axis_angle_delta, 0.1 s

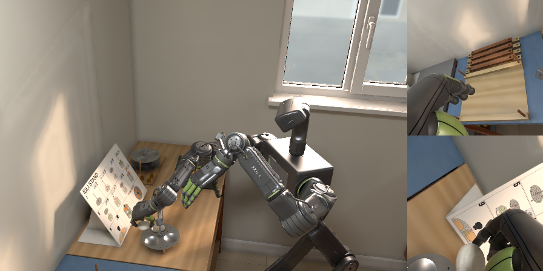R 647 -91 111, -12 -32 -94, 94 -33 0, 31, tips 14 14 125, 15 76 125, 7 45 66, -10 42 59, -22 40 54. L 502 205 422, 0 0 -100, -100 0 0, 96, tips 15 12 123, 21 -106 124, 4 -106 125, -13 -107 122, -28 -104 102. Base. Camera 869 1217 1194, -30 -84 -45, -94 33 3

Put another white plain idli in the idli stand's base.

right position: -2.0 2.1 -2.4; rotation: 0.49 0.13 0.86 0.6; gripper: 1.6; thumb: 0.0 0.5 0.0; index: 0.0 -0.5 -0.1; middle: 0.0 0.0 0.0; ring: 0.0 -0.1 0.0; little: 0.0 0.0 0.0
left position: 0.0 -0.1 0.0; rotation: 0.86 -0.50 0.02 0.1
base: 0.0 0.0 0.0
